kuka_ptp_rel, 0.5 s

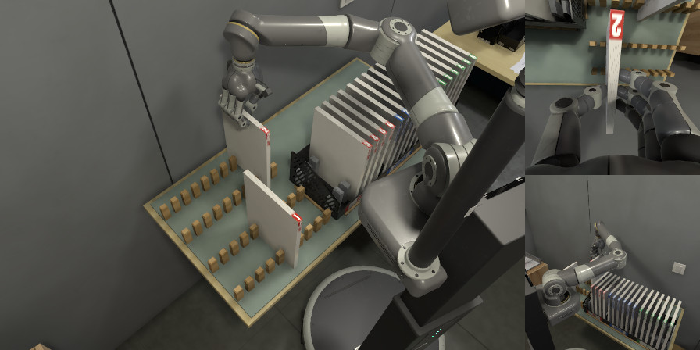R joints 18 84 100 93 -121 118 -70, 559 309 335, -2 7 -100, -30 95 7, 10, tips 0 -19 175, 30 15 178, 0 15 177, -30 15 178. Torso joints 977. Base. Camera -269 612 1261, 53 -23 -82, -42 -91 -2

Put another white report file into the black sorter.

PTP_REL {A1 -0.26, A2 -2.33, A3 1.11, A4 -1.29, A5 1.37, A6 1.49, A7 -1.33}
GRIP(0.0)
SET_torso({t1 -2.1})
